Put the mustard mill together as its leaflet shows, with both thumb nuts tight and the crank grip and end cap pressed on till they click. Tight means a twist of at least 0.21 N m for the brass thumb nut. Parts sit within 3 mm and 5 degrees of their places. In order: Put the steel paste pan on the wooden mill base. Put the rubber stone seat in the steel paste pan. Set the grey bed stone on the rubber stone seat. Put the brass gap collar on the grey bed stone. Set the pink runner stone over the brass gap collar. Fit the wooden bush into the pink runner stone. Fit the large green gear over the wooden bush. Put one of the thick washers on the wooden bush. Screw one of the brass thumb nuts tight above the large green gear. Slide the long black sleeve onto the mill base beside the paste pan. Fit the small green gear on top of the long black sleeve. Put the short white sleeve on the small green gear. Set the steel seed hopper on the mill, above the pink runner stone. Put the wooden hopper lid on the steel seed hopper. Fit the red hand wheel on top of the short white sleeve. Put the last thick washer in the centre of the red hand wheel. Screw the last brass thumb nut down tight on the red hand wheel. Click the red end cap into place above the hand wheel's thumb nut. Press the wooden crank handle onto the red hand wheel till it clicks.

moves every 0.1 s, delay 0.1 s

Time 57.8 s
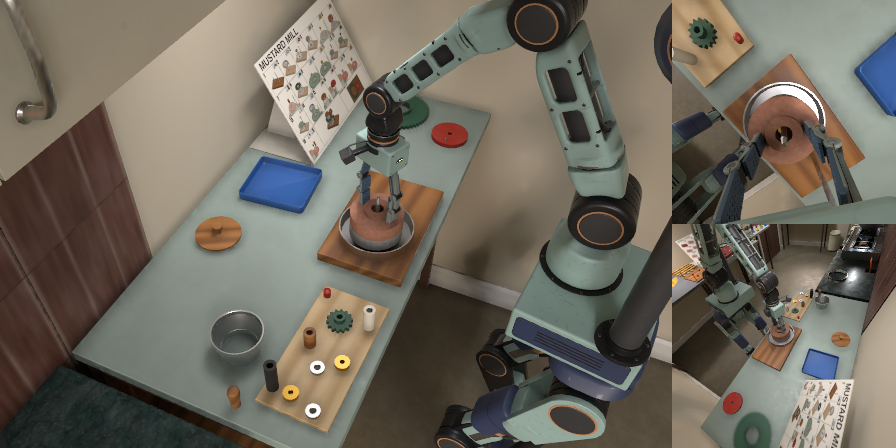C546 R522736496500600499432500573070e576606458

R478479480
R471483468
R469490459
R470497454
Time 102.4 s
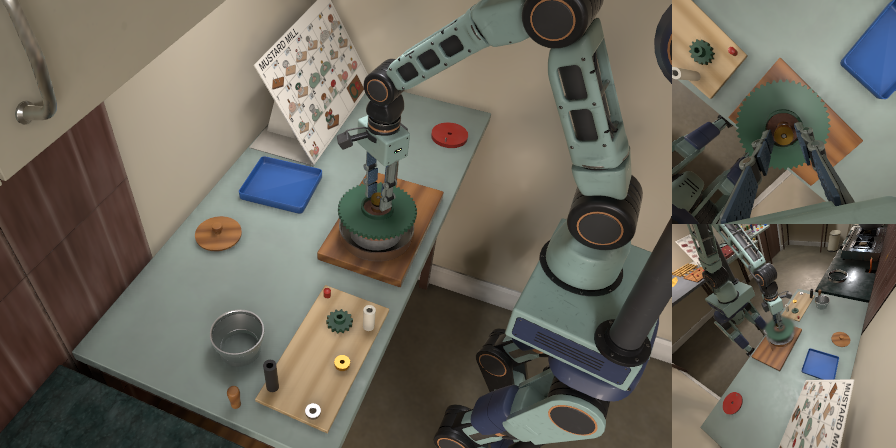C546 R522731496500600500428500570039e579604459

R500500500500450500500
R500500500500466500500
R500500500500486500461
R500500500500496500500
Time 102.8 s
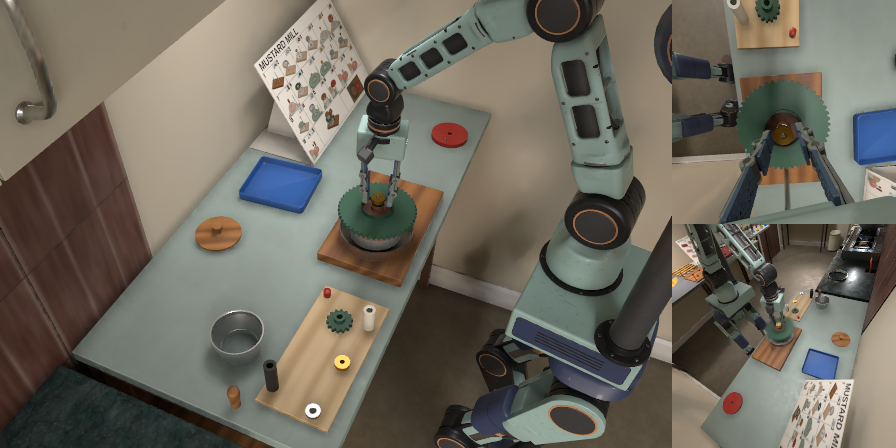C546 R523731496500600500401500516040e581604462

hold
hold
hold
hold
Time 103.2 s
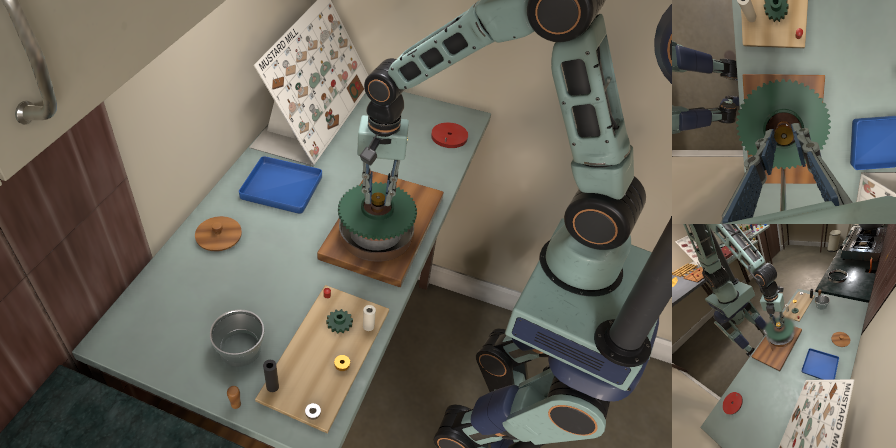C546 R523731496500600500401500515029e581604462

R500500500500504500500
R500500500500524500500
R500500500500545500500
R500500500500555500500
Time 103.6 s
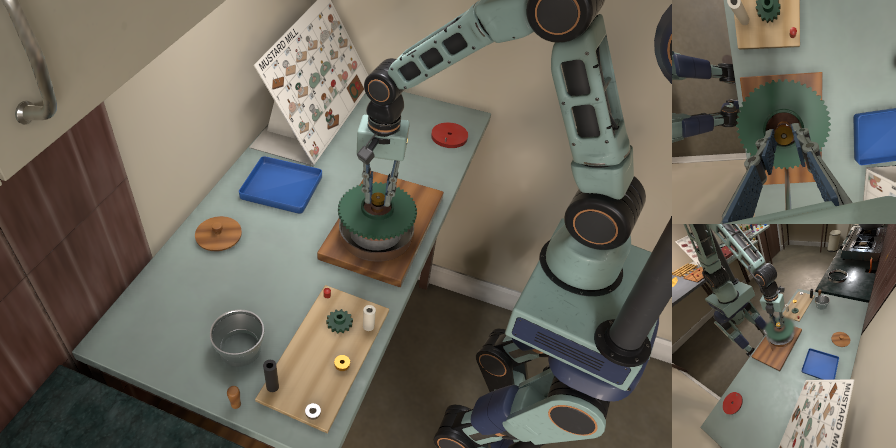C546 R523731496500600500408500538029e580604460

R500500500500557501500
R500500500500556501500
R500500500499557500500
R499500500499556500500e492501490
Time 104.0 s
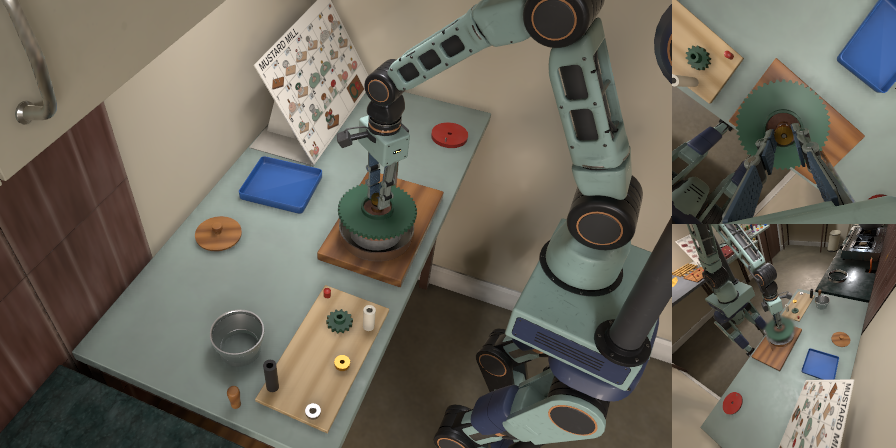C546 R523731496500600500459500591029e579604458

R500500500500557500500
R500500500500556500500
R500500501500556501500
R500500501500557501500
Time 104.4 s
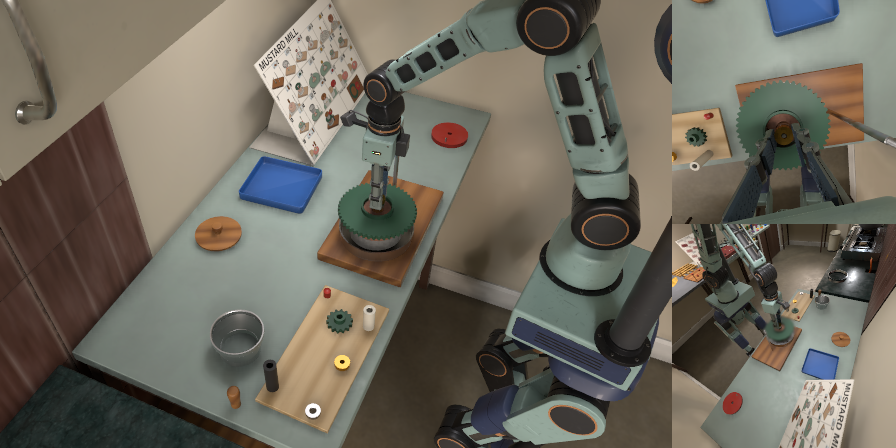C546 R523731496500600500550500586029e575605452

R500500501500557500500
R500500501499556500500
R500500501500557501500
R500500501500556501500
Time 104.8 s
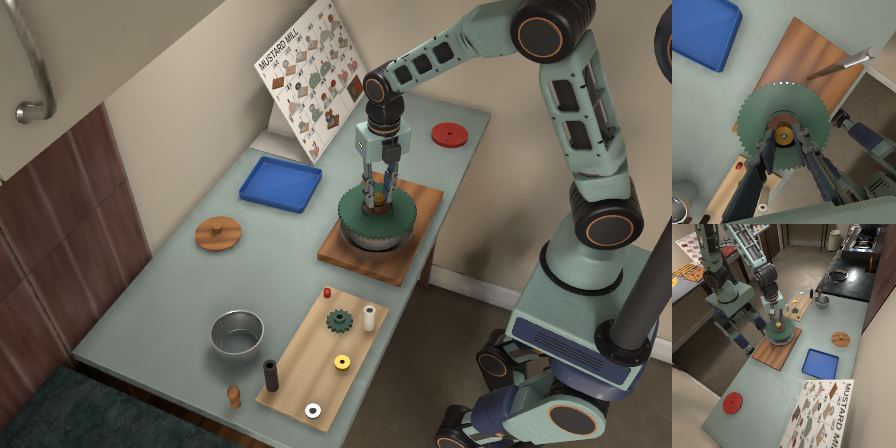C546 R523731496500600500598500518029e572606448

R500500501500557500500e490504486
R500500501500556500500
R500500501500556500500
R501500501500557500500
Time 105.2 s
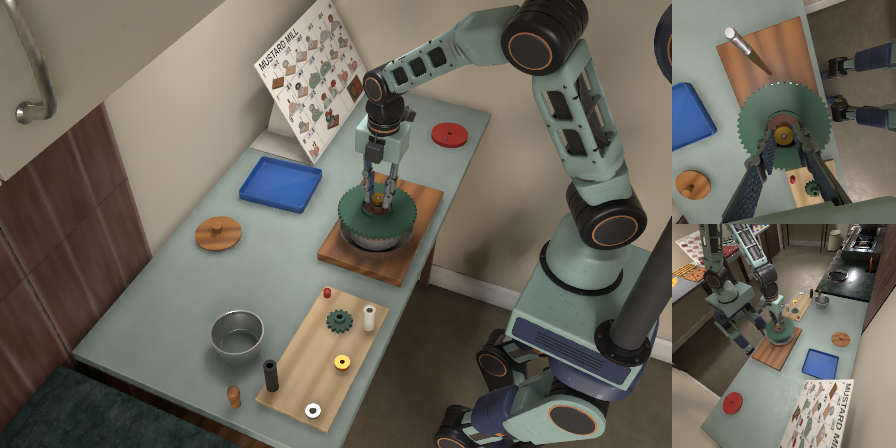C546 R522731496500600500585500447029e569607444

R501500501500556500500
R501500500500557500500
R501500500500556500500e486509481
R501500500500556499500
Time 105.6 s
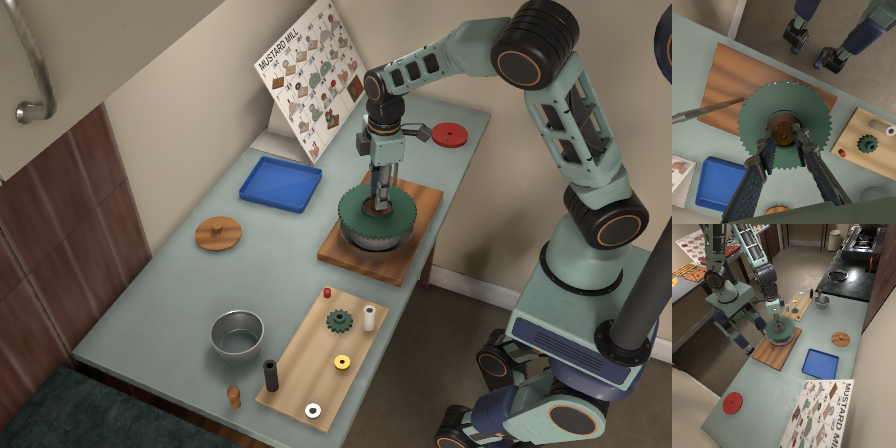C546 R522731496499600500504500400029e563611436

R501500500500552499500
R501500500500533500500
hold
hold
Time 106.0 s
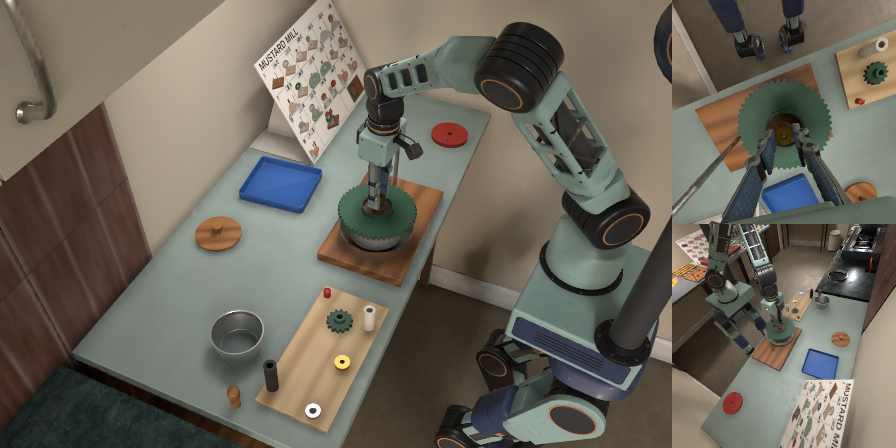C546 R522731496500600500446500416029e559614432

hold
R501500500500500499511
hold
R500500500500500500500
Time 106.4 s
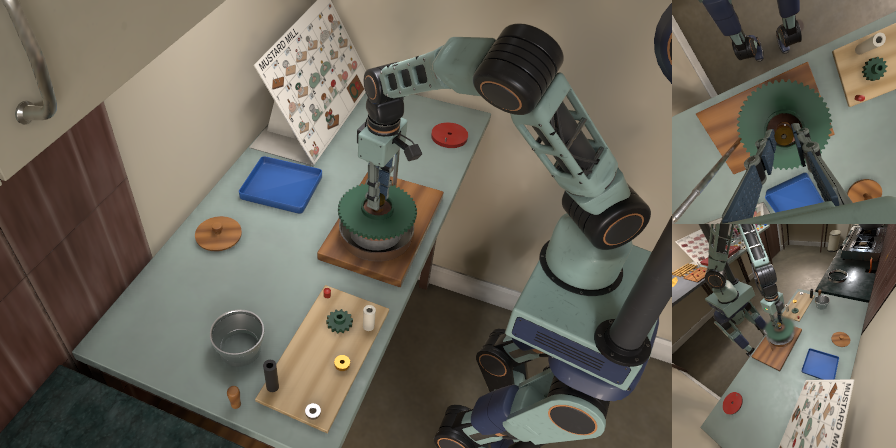C546 R523731496500600500446500416038e559614431

hold
R500500500500487500500
R500500500500465500500
R500500500500449500500
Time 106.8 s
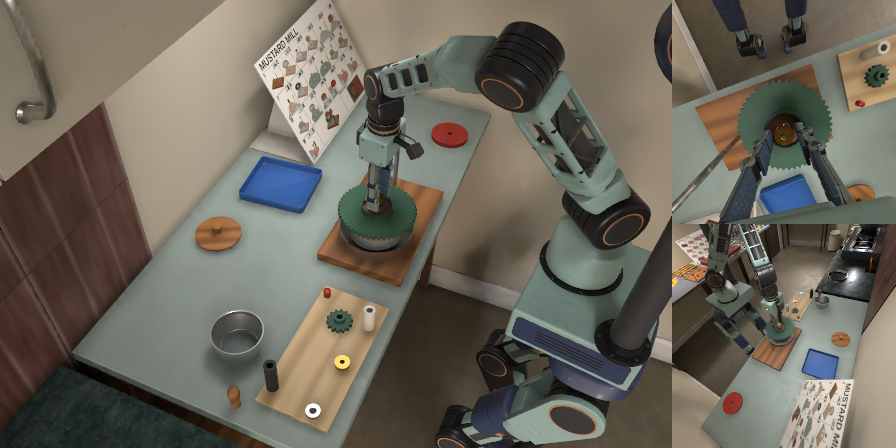C546 R523731496500600500467500406040e561612434

R500499500500444500500
R500499500501444500500
R500500500501445500500
R500500500500444500500
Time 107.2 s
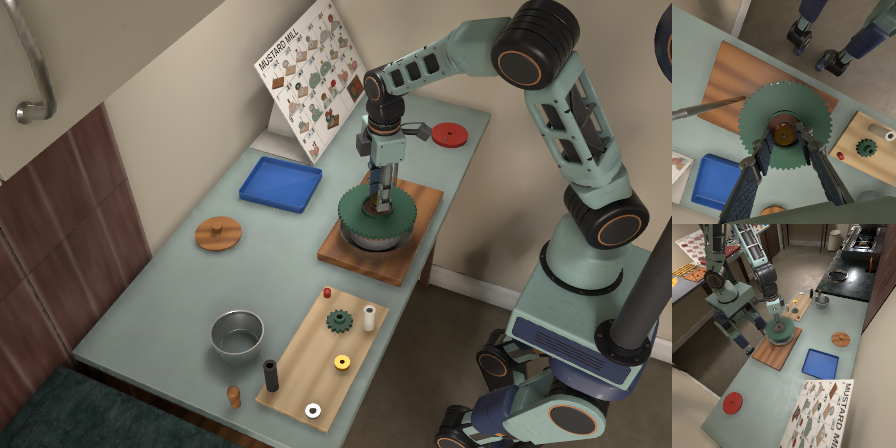C546 R523731496500600501549501413040e567608441

R500500500500444499500
R500500500500444500500
R500500500500445500500
R501499501500444500500
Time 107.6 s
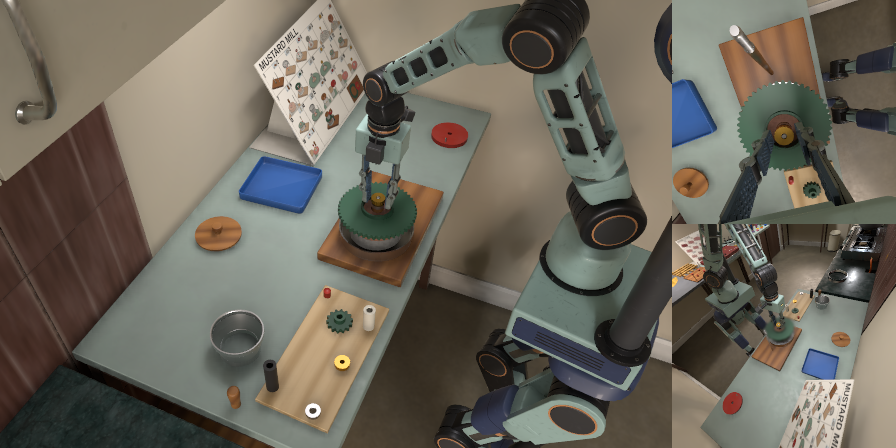C546 R523731496500600500598500479040e571606447

R500499500500445500500
R500500500500445500500
R500501500501445500500
R500500500501444500500
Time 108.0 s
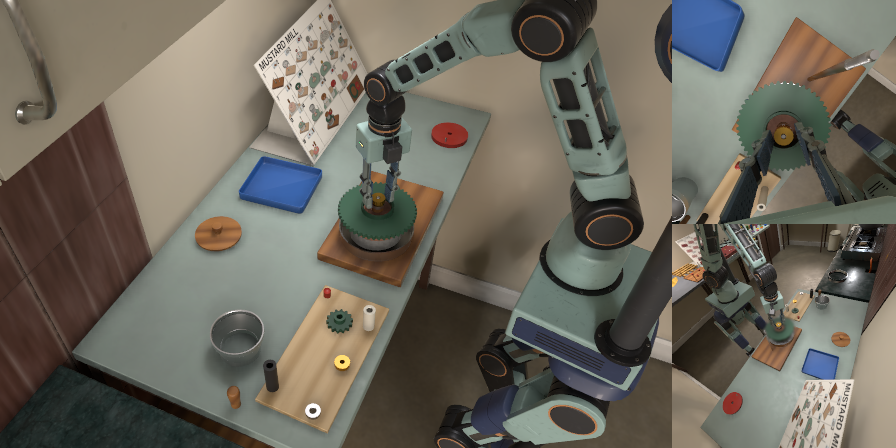C546 R523731496499600500581500559040e574605452

R500499500500444499500e504499506
R500500500500445499500
R499501500500444500500
R500500500500445500500
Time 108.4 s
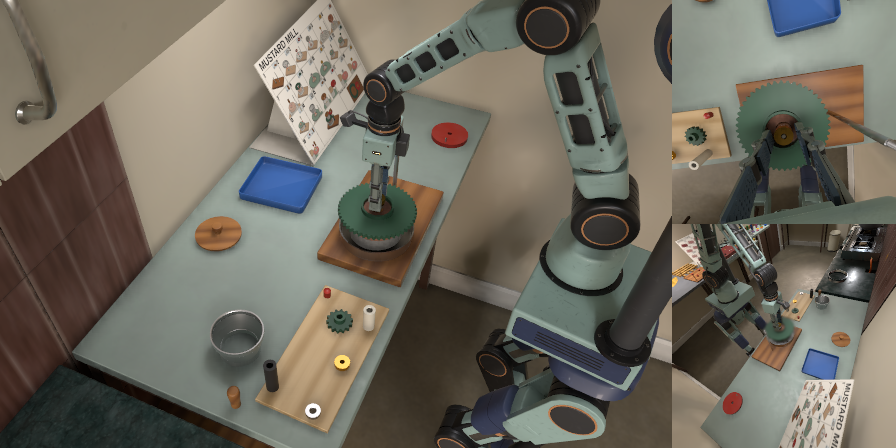C546 R522731496500600500510500600040e577605455

R500500500501444500500
R500500500501444500500
R500500500500445500500
R500500500500445500500
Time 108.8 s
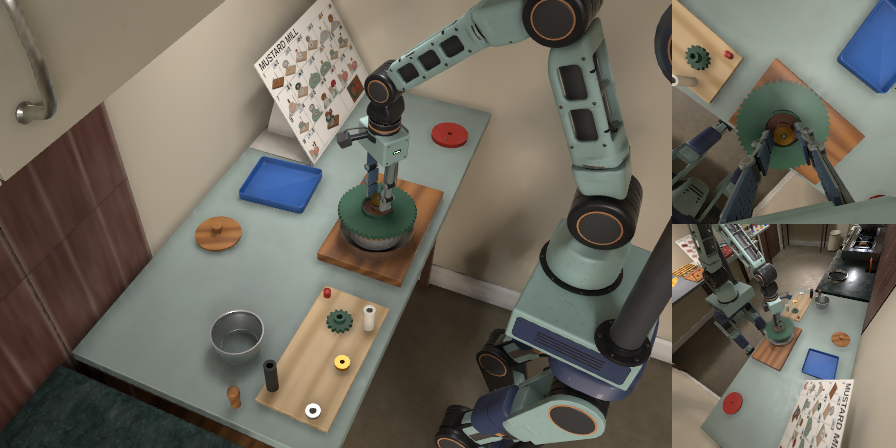C546 R523731496500600500432500574040e579604459

R500500500500444500500
R500499500501456500500
R500500500501477500500
R500500499500492500461
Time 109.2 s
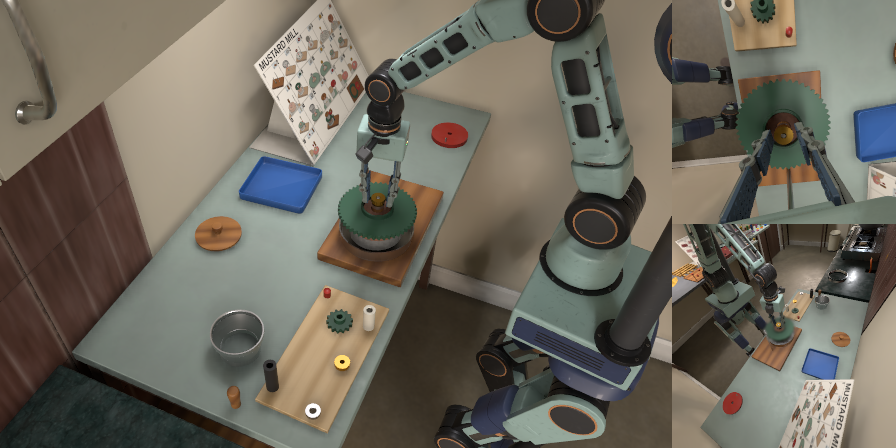C546 R523731496500600500402500522040e581604462

R500500500
hold
hold
hold
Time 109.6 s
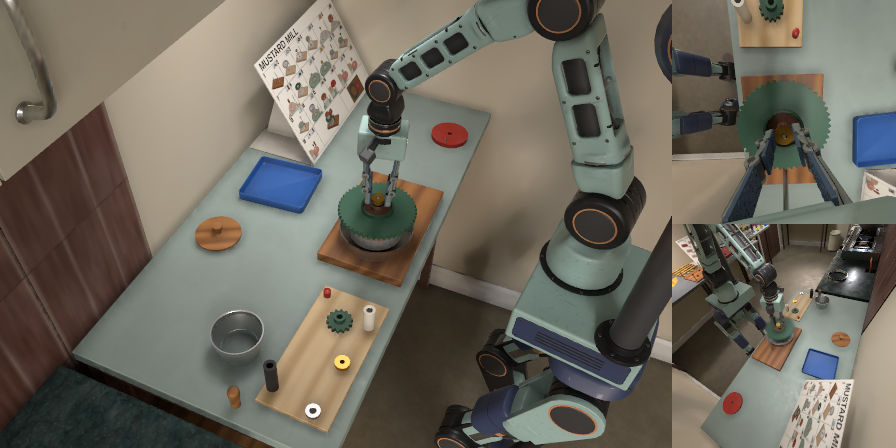C546 R523731496500600500402500518029e581604462

hold
R500500500500513500500
R500500500500535500500
R500500500500551500500
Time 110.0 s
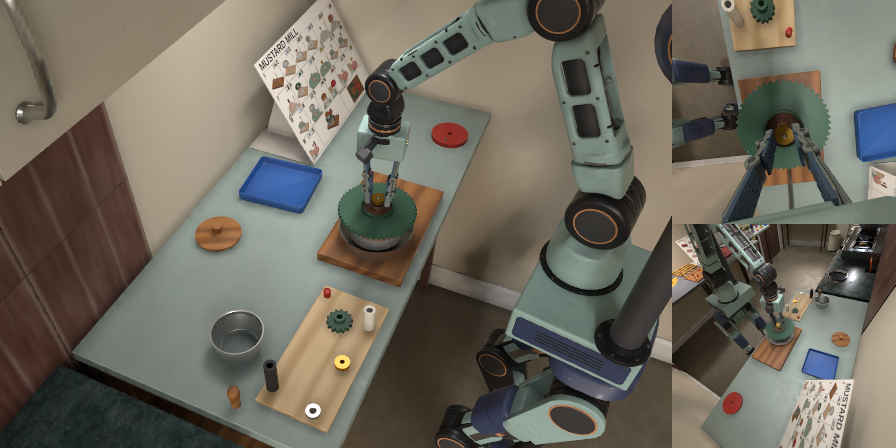C546 R523731496500600500409500542029e580604461

R500500500499556500500
R500500500499556500500e492501489
R500500500499557500500
R500500500500556500500
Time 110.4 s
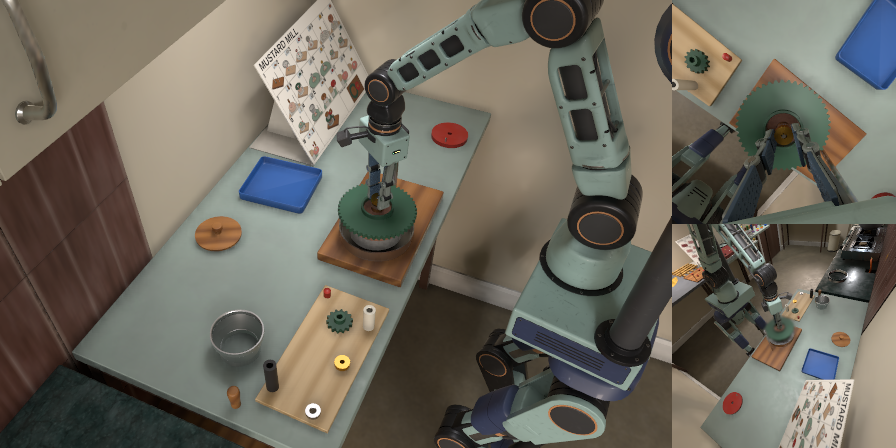C546 R523731496500600500472500596029e578604456

R500500500500556500500
R500500500499556500500
R500500500499556500500
R500500500500556500500
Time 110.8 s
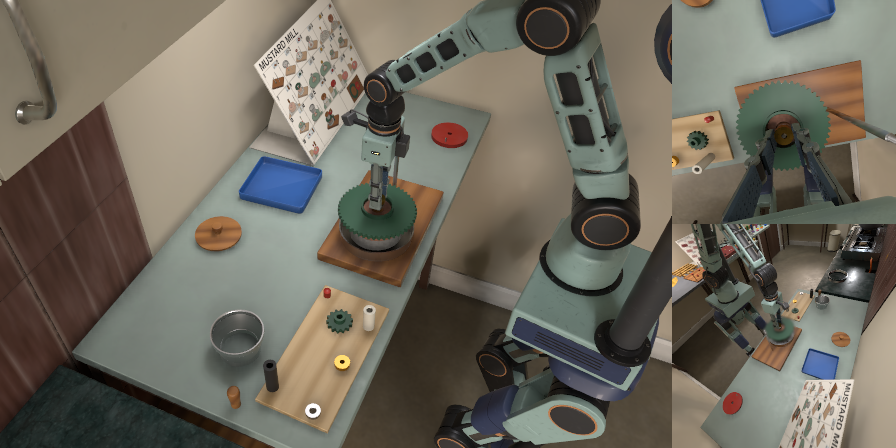C546 R523731496500600500554500584029e575605453

R500500500500557500500
R500500501500557501500
R500500501500557501500
R500500501500557501500
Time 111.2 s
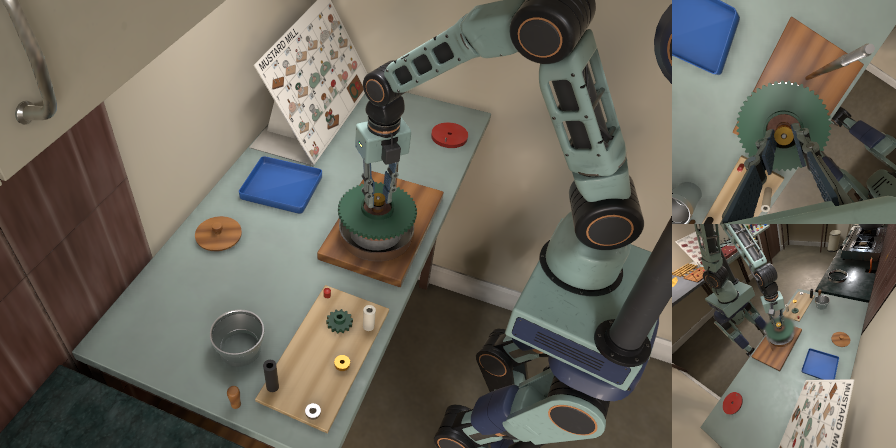C546 R523731496500600500599500515029e572606449

R500500501500557500500e490504486
R500500501500557500500
R500500500500556500500
R500500500500556500500
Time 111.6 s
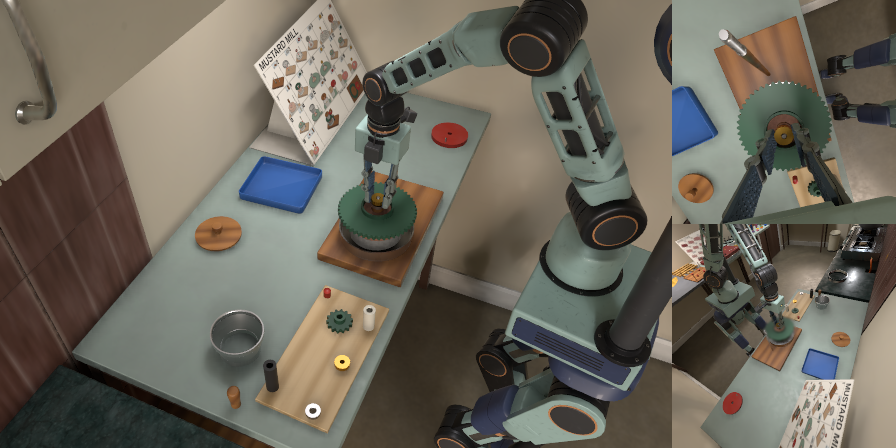C546 R522731496500600500575500434029e568608443

R501500500500555500500
R501500500500556500500
R501501500500557500500
R501501500500557500500e485510481
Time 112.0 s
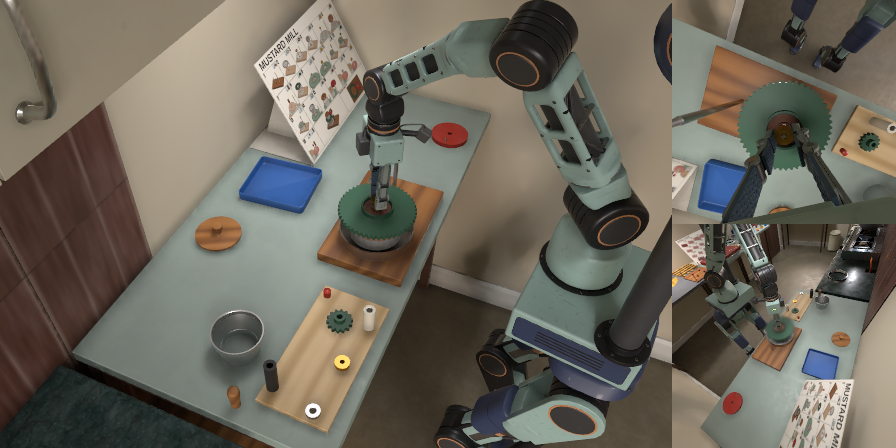C546 R522731496500600500501500400029e564610438

R501501500500557500500
R501500500500544500500
R501500500500521499500
hold
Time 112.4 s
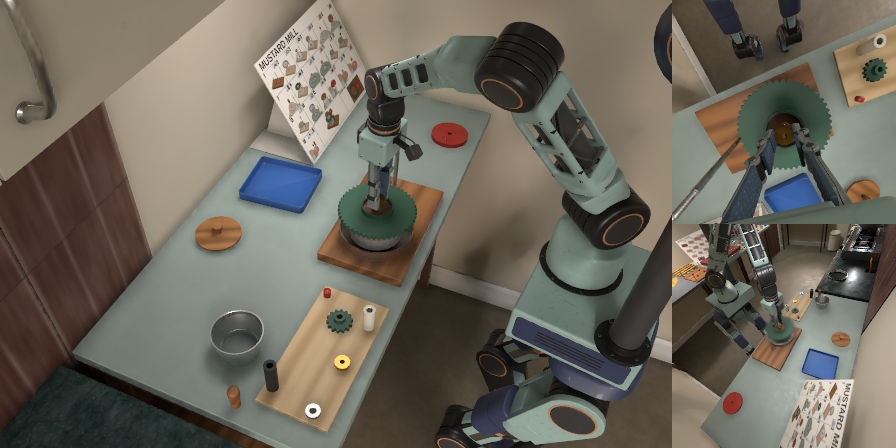C546 R522731496500600500443500418029e559614432

hold
R501500500500500500510
hold
hold
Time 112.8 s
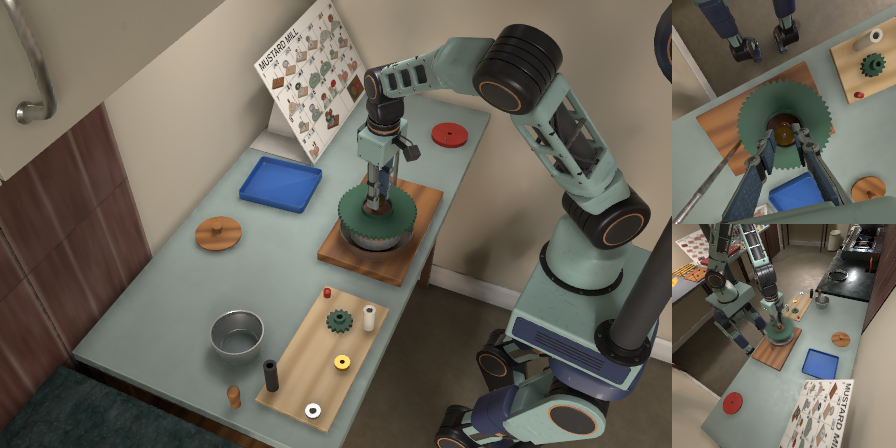C546 R523731496500600500442500418036e559614432

hold
R499500500500496500500
R499500500500478500500
R500500500501458500500
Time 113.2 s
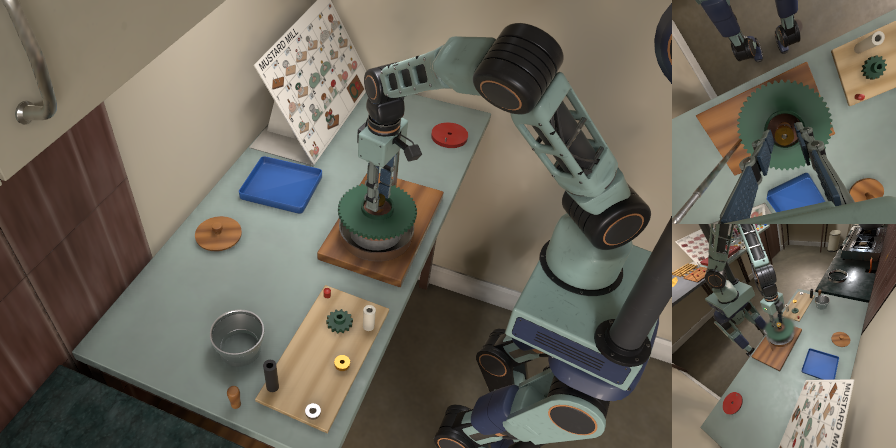C546 R522731496500600500454500411039e560613433

R500500500501449500500
R500500500500448500500
R500500500500448500500
R500500500500448500500
